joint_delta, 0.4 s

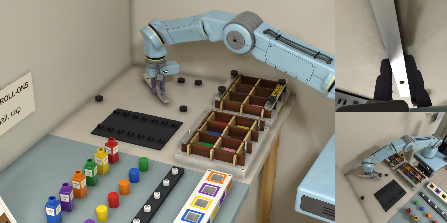R joints 1 69 -8 43 -15 82 7, 767 -46 26, 0 0 -100, -61 -80 0, 17. Torso joints 455. Camera -123 1366 855, 45 -75 -48, -86 -52 1

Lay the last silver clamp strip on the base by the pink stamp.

R471374490667522449561483
